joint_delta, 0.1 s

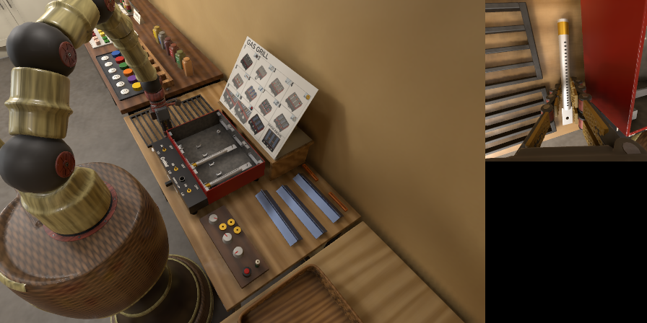R joints -38 49 26 84 -14 34 -110, 469 299 26, -8 -24 -97, -30 -92 25, 17. Torso joints 397. Base. Camera 79 -542 946, 45 43 -78, 69 -72 0

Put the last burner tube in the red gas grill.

R494462488517513532491491
